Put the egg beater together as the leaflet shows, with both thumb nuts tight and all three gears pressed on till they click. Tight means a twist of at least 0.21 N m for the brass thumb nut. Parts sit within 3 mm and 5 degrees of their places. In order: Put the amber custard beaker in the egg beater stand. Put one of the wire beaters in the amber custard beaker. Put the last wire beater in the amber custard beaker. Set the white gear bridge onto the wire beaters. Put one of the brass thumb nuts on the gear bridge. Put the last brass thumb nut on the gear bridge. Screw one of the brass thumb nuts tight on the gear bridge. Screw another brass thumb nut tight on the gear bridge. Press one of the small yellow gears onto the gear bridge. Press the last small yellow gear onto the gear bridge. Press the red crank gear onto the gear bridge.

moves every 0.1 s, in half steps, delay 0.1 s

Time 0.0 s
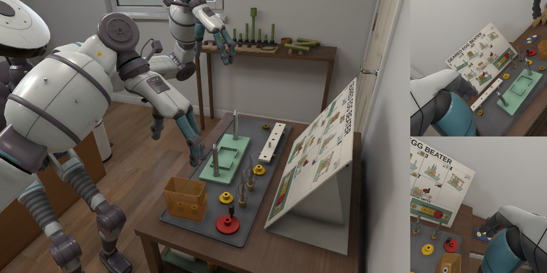C533 R479592387500600501574500433119t521486652i530630654m506630655e390588327 L503581505500600500426500568119t521514652i530370654m506370654e465617590

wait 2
R500502500
Re496496498 L500502500e496500500
Re494492499 Le493498501
Re494490499 Le492496503
Re494492499 Le492498503
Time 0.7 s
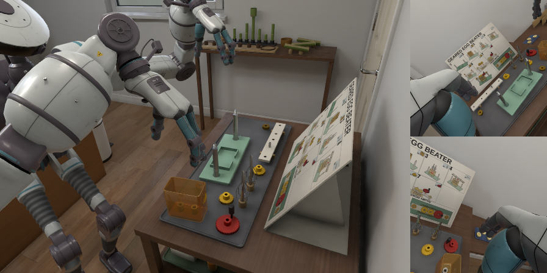C533 R479592387500600501574500433119t521486652i530630654m506630655e389587327 L503581505500600500426500568119t521514652i530370654m506370654e465616590

R500502500e492490498 Le490496502
Re489488499 Le488496503
Re489488499 Le486496502
Re489486499 Le484494501
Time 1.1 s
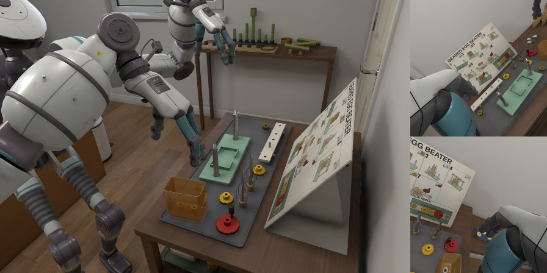C533 R479592387500600501574500433119t521486652i530630654m506630655e388585327 L503581505500600500426500568119t521514652i530370654m506370654e463615591

Re487484498 Le483494503
R500502500e487484498 Le483494503
R500504500e487486498 Le482496500
Re487482500 Le481494502
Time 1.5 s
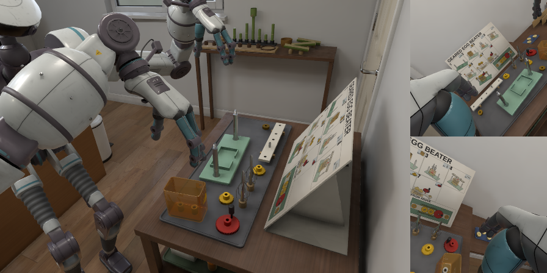C533 R479592387500600501574500432119t521486652i530630654m506630655e385582327 L503581505500600500426500568119t521514652i530370654m506370654e459614591

Re487482500 Le479492501
Re487482500 Le479492501
Re487480500 Le480492500
R498502499e487482500 Le480494500
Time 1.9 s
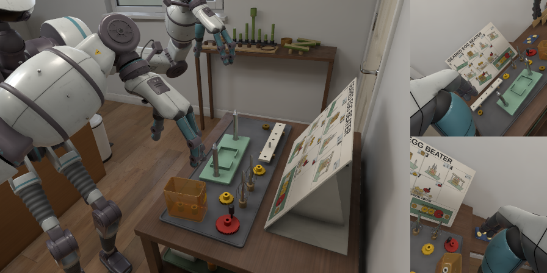C533 R479592387500600501574500433119t521486652i530630654m506630655e383578327 L503581505500600500426500568119t521514652i530370654m506370654e455613591

Re487482500 L501500498e480492500
Re487480500 Le479492499
Re486476502 Le476490500
Re486476502 Le474490499
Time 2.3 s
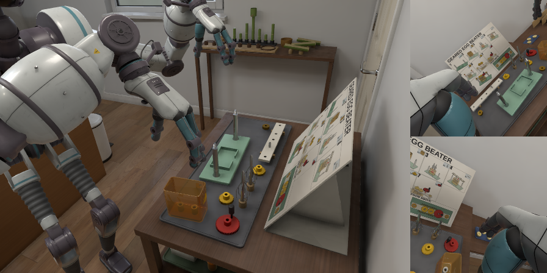C533 R479592387500600501574500432119t521486652i530630654m506630655e380573327 L504581505500600500426500568119t521514652i530370654m506370654e451611591

R499500502e485474504 Le474490499
Re483474503 L498500499e474490499
Re483472503 Le474488499
R498500499e482472505 L500500500e474488499
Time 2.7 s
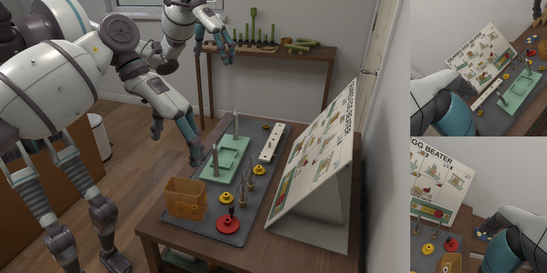C533 R479592387500600501574500432119t521486652i530630654m506630655e376566328 L503582505500600500426500568119t521514652i530370654m506370654e444608591

Re482470505 L500498500e472488498
Re481468507 L500498500e472486498
R500500500e484472506 Le477488498
R500498500e487478505 L500498500e481492498
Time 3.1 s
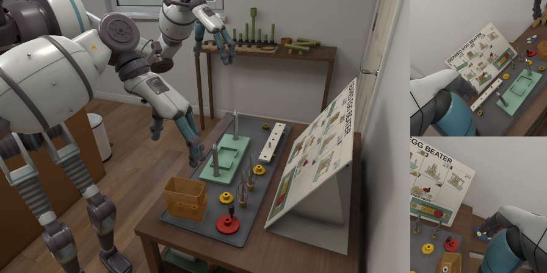C533 R479592387500600501574500432119t521486652i530630654m506630655e373561329 L503581505500600500426500568119t521514652i530370654m506370654e440606591

Re489486504 Le485494499
R500496500
Re495490502 L500498500e491496500
R500498500 Le494496499
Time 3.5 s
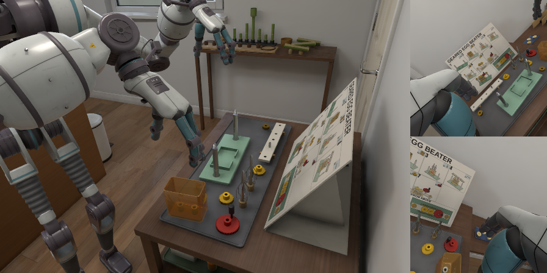C533 R479592387500600501574500432119t521486652i530630654m506630655e371558330 L503581505500600500426500568119t521514652i530370654m506370654e437604591

hold
hold
hold
hold
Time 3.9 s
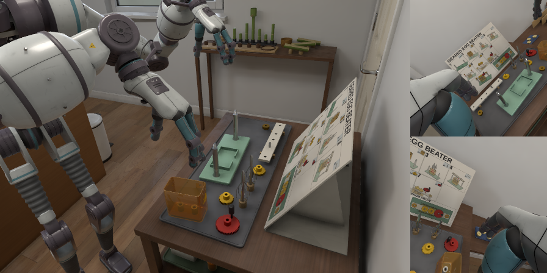C533 R479592387500600501574500432119t521486652i530630654m506630655e371557330 L503582505500600500426499568119t521514652i530370654m506370654e436604591

hold
hold
R498498499
R496498498 B500502500
R495498496 B500503500
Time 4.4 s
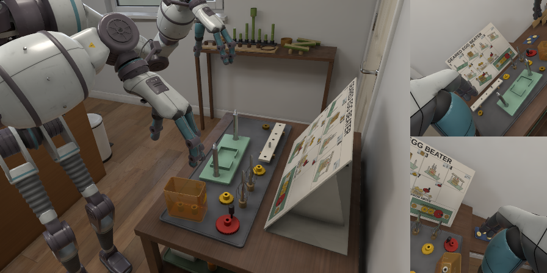C533 R479592387500600501574500432119t521486652i530630654m506630655e371556330 L503581505500600500426500568119t521514652i530370654m506370654e436604591

R494498493 B500505500
R493500492 B500506500
R490500489 B500508500
R488500488 B500509500
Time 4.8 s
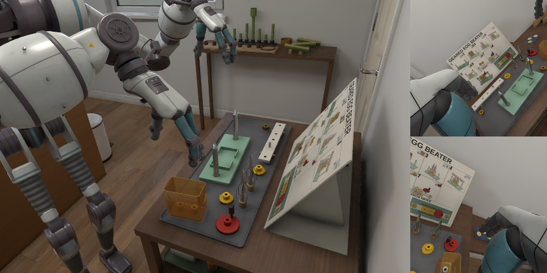C533 R479592387500600501574500432119t521486652i530630654m506630655e370557331 L505581507500600500426500568119t521514652i530370654m506370654e437604592

R487498485 B500510500
R487498485 B500510500
R484500483 B500512500
R481500480 B500513500
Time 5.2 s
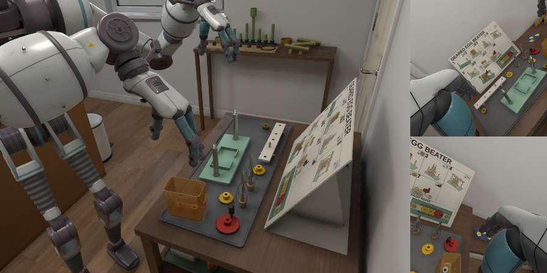C533 R479592387501600501574500432119t521486652i530630654m506630655e369557332 L508581510500600500426500568119t521514652i530370654m506370654e440604595

R481500480 B500514500
R481500480 B500514500
R479500479e472494484 B500515500
R478500476 B500516500
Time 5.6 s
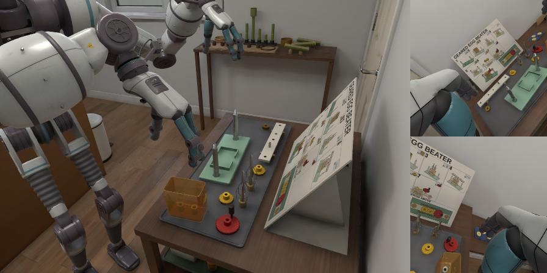C533 R478592387501600501574500432119t521486652i530630654m506630655e368558333 L512581514500600500426500568119t521514652i530370654m506370654e444604599

R479500475 B500517500
R478500476 B500517500
R478498476 B500517500
R476498475 B500517500
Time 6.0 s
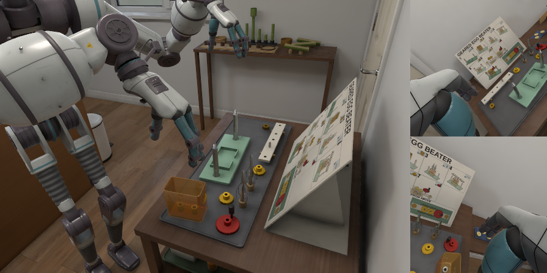C533 R479592387501600500574500432119t521486652i530630654m506630655e366557336 L517581520500600500426500568119t521514652i530370654m506370654e449604604

R475500473 B500517500
R477500474502500501500 B500517499
R477500474e467492486 B500517499
R478498476 B500517500
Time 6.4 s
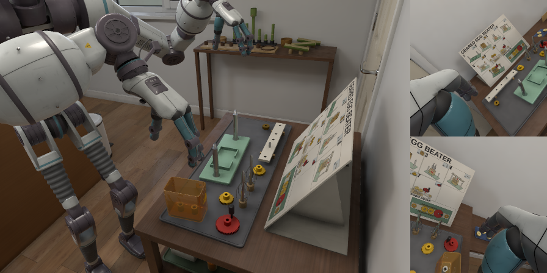C533 R478592386500600501573500432119t521486652i530630654m506630655e364557338 L521581525500600500426500568119t521514652i530370654m506370654e454604609

R477500478 B500517500
R479500479 B500516500
R480500477 B500515500
R480500477 B500515500
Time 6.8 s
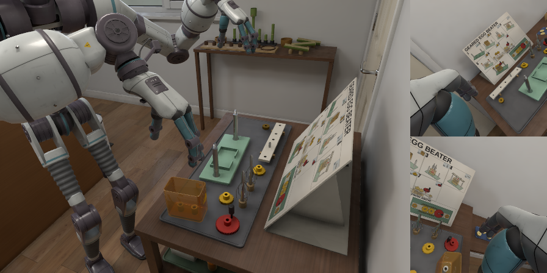C533 R478592387500600501574500432119t521486652i530630654m506630655e362556341 L526581530500600500426500568119t521514652i530370654m506370654e459604615

R481500480 B500514500
R483500481 B500513500
R485498484 B500511500
R485500484 B500510500
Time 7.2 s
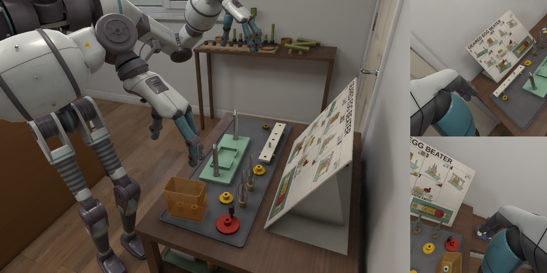C533 R479592387500600501574500432119t521486652i530630654m506630655e360556345 L531581535500600500426500568119t521514652i530370654m506370654e464604620

R487500485 B500509500
R489500486 B500509500
R490500489e484492497 B500507500
R493500492 B500506500
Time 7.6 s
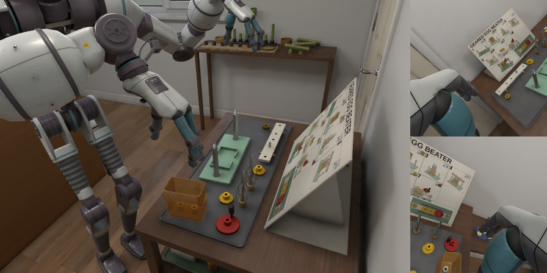C533 R479592386500600501574500432119t521486652i530630654m506630655e359556346 L533581537500600500426500568119t521514652i530370654m506370654e466604622

R494498495 B500504500
B500503500
R497500496
hold
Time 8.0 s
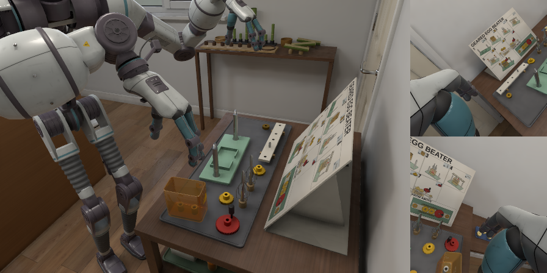C533 R479592387500600501574500432119t521486652i530630654m506630655e358556347 L534581538500600500426500568119t521514652i530370654m506370654e467604623

hold
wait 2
Li501500500m501500500
Li503500500m502500500
Li503500500m503500500
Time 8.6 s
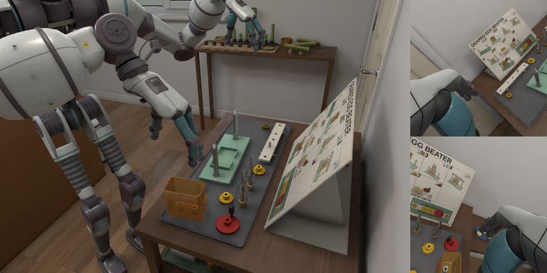C533 R479592386500600501574500432119t521486652i530630654m506630655e358555347 L534581538500600500426500568119t521514652i530371654m506370654e467604623

hold
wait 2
Li501500500
Li501501501
R500502500500494500500t500503501i500497501m500496500 Lt500497501i500506501m500504500
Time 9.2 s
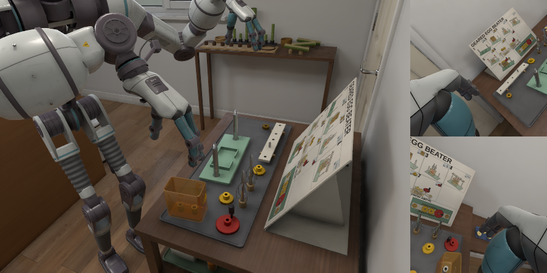C533 R479592386500600501574500432119t521486652i530630654m506630655e358555347 L534581538500600500426500568119t521514652i533371654m509370654e467604623

R500506500500486500500t500507501i500493501m500493500 Lt500493501i500510501m500507500
R500512500500476500500t500510501i500490501m500490500 Lt500490501i500511500m500510500
R501516503500468500500t500511500i500490500m500489500 Lt500489500m500511500
R501516503501464498500t500510500i500490500m500489500 Lt500490500i500505499m500511500
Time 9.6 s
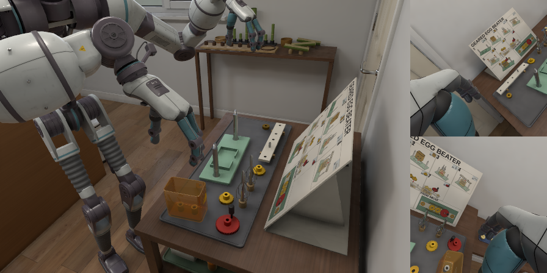C533 R479593387500600501582500442105t522495653i530620655m506622654e356556347 L534581538500600500426500568103t522505653i533383655m509379654e467604623

R502516501501462498500t500510500i500490500m500489500 Lt500490500i500507500m500511500
R500516500501462498500t500506500i500496500m500495500 Lt500490500i500510500m500511500
R502516501501462498500t500506500i500497500m500495500e472498498 Lt500489500i500511500m500511500
R502518501503462499500t500501500i500501500m500499500 Lt500489500i500511500m500511500
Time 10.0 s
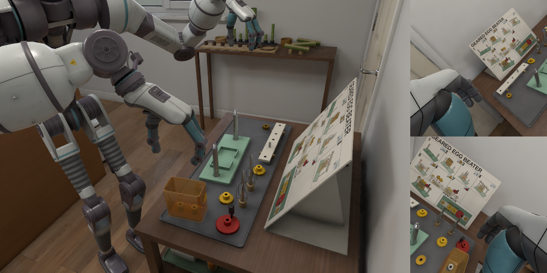C533 R479597387500600500596500470084t522506653i530610655m506610654e349557347 L534581538500600500426500568076t522491653i533394655m509395654e467604623

R502518501503462499500t500507500i500496500m500497500 Lt500489500i500511500m500511500
R501520503500462500500t500501500i500499500 Lt500491500i500505500m500505500
R502516501500462500500t500501500i500501500m500499500 Lt500498500i500505500m500504500
R502516501503464499500i500499500m500499500 Lt500498500i500502500
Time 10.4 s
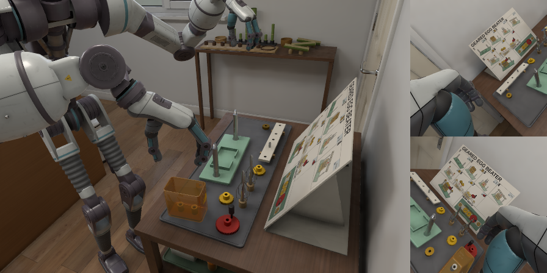C533 R479601388500600500600500495078t522510653i530608655m506608654e346558347 L534581538500600500426500568056t522480653i533404655m509404654e467604623

R500518500503464499500
R499518502500462500500 Lt500492499i500505499m500505499
R502516501500462500500 Lt500499500i500501500m500501500
R504516502502464501500e509500500
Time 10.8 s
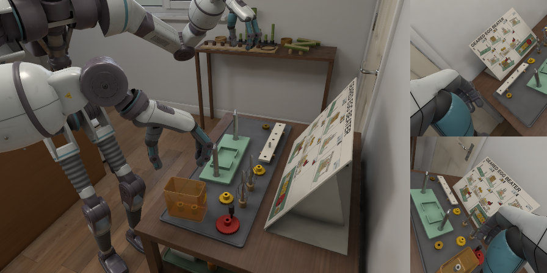C533 R480604388501600500597499523078t522509653i530608655m506607655e345559347 L534581538500600500426500568048t522476653i533408654m509408654e467604623

R502518501502464501500 Li500498500
R502516501500462500500 Lt500501500m500499500
R502516501500462500500
R501516503500462500500
